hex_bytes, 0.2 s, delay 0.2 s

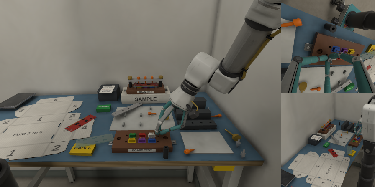R 60 390 505, -44 89 12, -86 -45 22, 8, tips 0 -8 197, 11 4 199, -11 3 199. Base. Camera 435, -2 41 91, 100 4 0

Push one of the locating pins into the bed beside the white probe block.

8097EF82F81B7FC7FFFFF800800800800800800800800800800800800
